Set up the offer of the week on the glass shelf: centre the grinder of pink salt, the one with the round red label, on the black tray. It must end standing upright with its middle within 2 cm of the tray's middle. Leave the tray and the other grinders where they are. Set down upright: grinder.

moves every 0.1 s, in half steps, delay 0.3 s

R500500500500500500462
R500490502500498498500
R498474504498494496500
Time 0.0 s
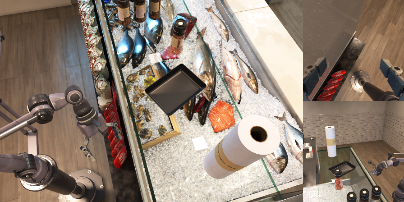C562 R468700306537579451430489429106

R496448510498488490500
R496422516496480484500
R496404522496474480500
R496400526496472480500
R498400532496472480500
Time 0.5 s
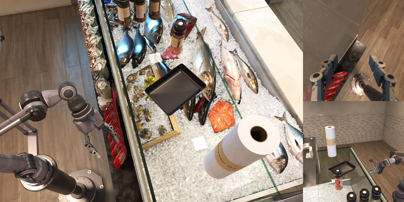C562 R467690308546575453436492424068

R500402536496472478500
R502406540496470478500
R504414546496468480500
R510420552496468480500
R515430558498468482500
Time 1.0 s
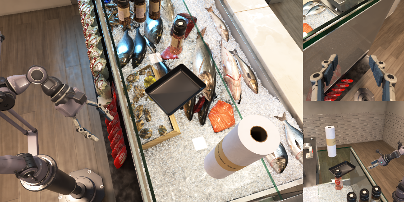C562 R466663317570563466457499410068

R521440564500468482500
R529450570500468482500
R537462574500468480500
R545472578500468480500
R553482580500468480500
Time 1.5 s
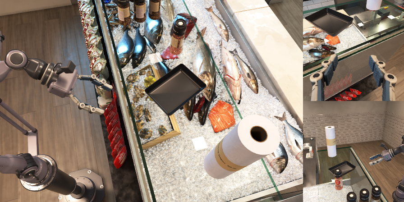C562 R471646333586550489485503401068

R559488579502468480500
R565494579504470480500
R569498579504472478500
R573498577502472478500
R575500575504474478500
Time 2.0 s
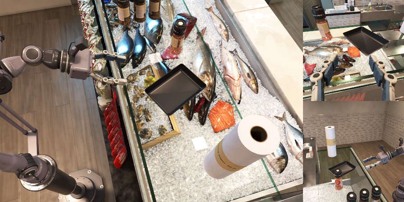C562 R485641354593534515515504401068

R575502569504476480500
R571502563504478482500
R556500547504484486500
R536500530502490490500
R518500514500496494500
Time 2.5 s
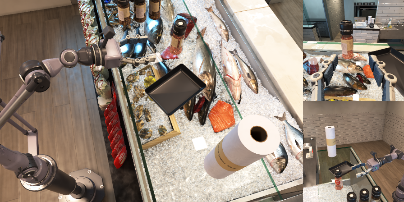C562 R505640374592515537538501407068

R508502504500498498500
hold
hold
R500500500
R510502506
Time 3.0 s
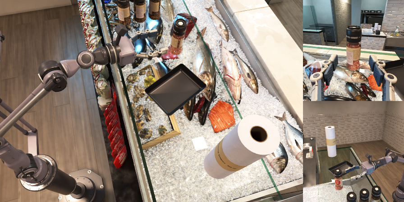C562 R510640378590511542542500409068

R526504514
R548508522
R562508527
R558508527
R544506522
R528504512
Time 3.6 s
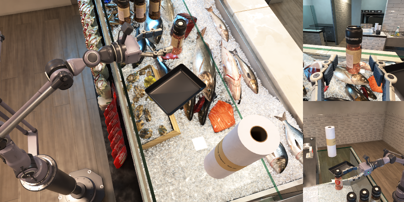C562 R517642382590511542542500409068

R516502506
hold
hold
hold
R500500500500500500460
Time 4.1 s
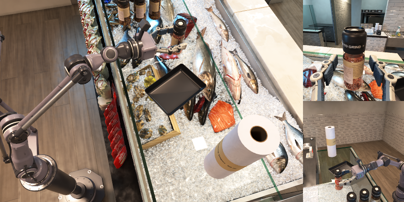C562 R526643386590511542542500409068

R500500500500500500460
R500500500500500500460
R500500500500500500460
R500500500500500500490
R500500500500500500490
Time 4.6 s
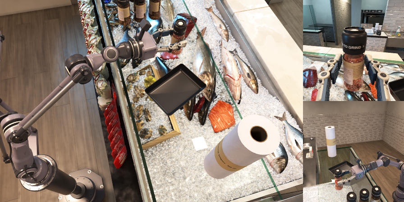C562 R526643386590511542542500409041

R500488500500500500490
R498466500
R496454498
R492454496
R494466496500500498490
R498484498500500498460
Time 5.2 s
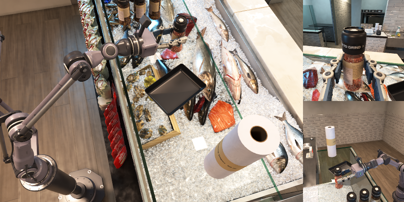C562 R526637386590511542542500409042

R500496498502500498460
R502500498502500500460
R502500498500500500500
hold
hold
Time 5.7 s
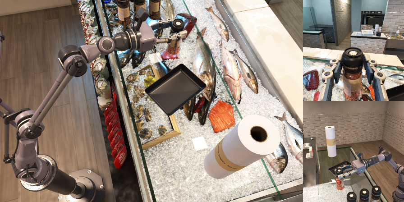C562 R525632385590511542542500409043

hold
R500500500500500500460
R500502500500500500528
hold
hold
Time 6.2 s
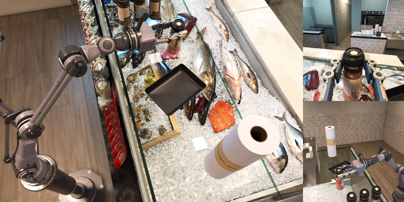C562 R525632385590511542542500409039

hold
R500502500
R500520500
R500538500
R498546500
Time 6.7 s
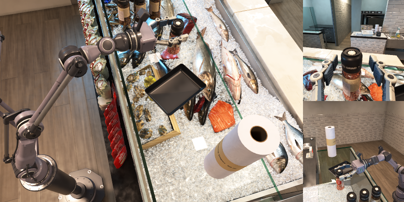C562 R525633385590511542542500409068

R498542500
R498526500
hold
hold
hold
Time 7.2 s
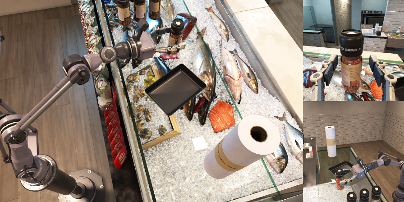C562 R525643385590510542542500409068

hold
R500500500500500500460
R500500500500500500460
R500500500500500500460
R500500500500500500460
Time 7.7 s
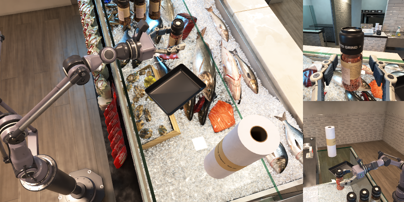C562 R525643385590511542542500409068

R500500500500500500490
R500500500500500500490
R500498500500500500490
R502478500
R502458500
R500452500
R500458500
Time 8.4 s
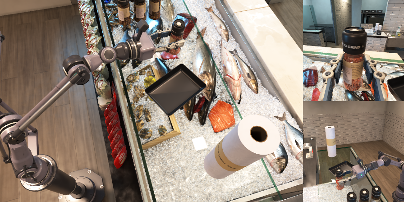C562 R525642385590511542542500409041

R500474498
hold
hold
hold
R500498484500502500500
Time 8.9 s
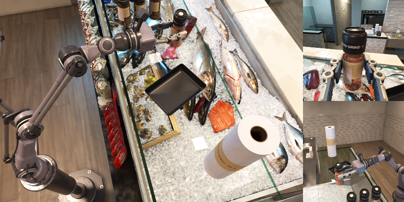C562 R525633385590511542542500409041

R500498466500506500500
R499500438500508500500
R497500416500512500500
R499498402500514500500
R499498402500514500500
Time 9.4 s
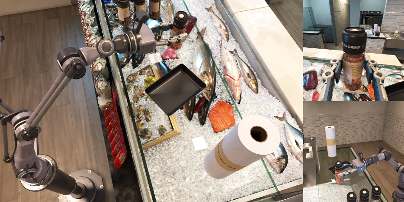C562 R525633380591511540540500408041

R499502406500514500500
R497504416500514500500
R497506440500512500500
R500506464
R502504484
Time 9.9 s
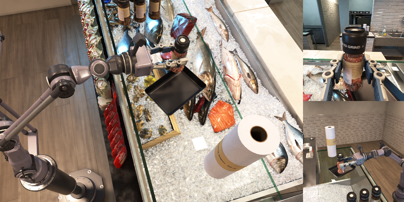C562 R524633355595510528528500404041

hold
hold
R498502492500502500500
R498510484500504500500
R498520478500504500500
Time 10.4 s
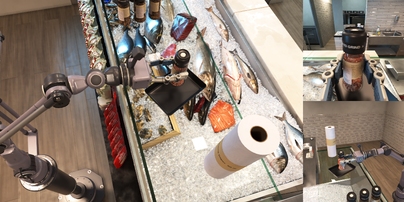C562 R524634348596510524525500403041

R498528478500504500500
R498528486
R498524494
R500516498
R500508500
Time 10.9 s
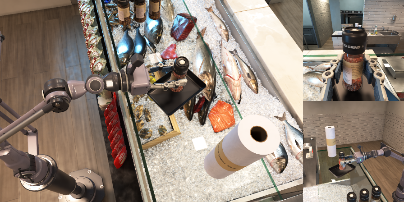C562 R524639344597510521521500402041

hold
hold
R502504500500500502540
R502504500500500502540
R502504500502502500540
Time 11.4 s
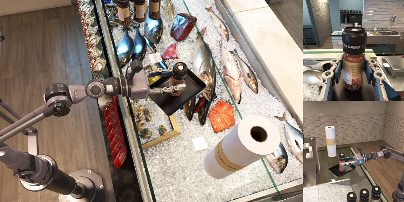C562 R524642343597510521522500402041

R500500500502500500534
hold
hold
R492498500
R476496496
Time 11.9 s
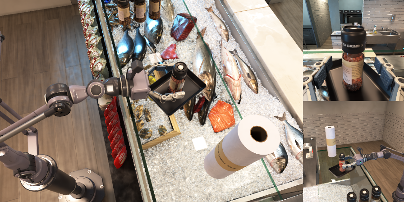C562 R524642343597510522522500402090

R450492490
R424484485
R410476481
R410472481
R428476485
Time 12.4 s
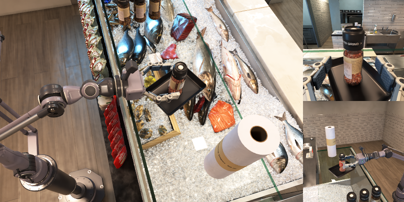C562 R516641342597510522522500402091

R454482490
R476490494
hold
hold
hold
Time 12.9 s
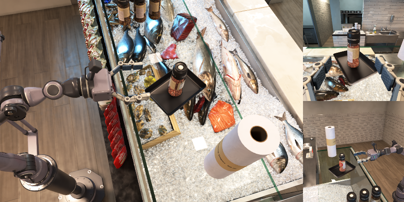C562 R497635338597510522522500402090

hold
hold
hold
hold
hold
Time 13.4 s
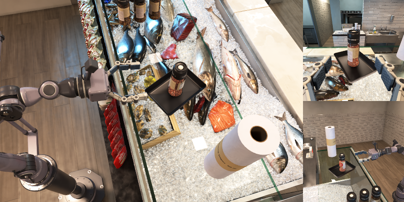C562 R497635337597510522522500402091

hold
hold
hold
hold
hold
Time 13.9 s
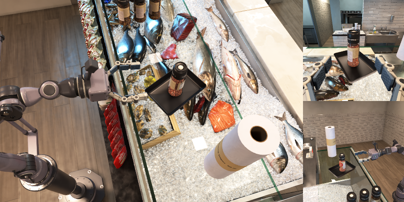C562 R497635337597510522522500402091

done
